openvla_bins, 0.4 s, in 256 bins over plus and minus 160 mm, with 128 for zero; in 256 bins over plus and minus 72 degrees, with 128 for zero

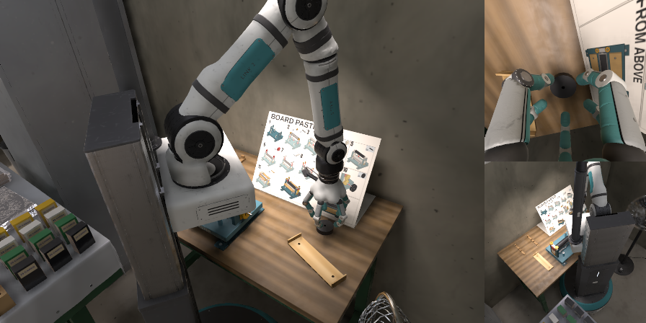R 269 173 1097, 9 83 56, 93 12 -33, 68, tips 0 -42 147, 40 -13 147, 25 34 147, -24 34 147, -40 -13 146. Base. Camera 841, -9 -83 -56

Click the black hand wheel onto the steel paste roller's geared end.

129 153 144 128 128 128 110 128 128 128 128 128 128 128 128 128 128 128 128 128 128 128 128 128 128
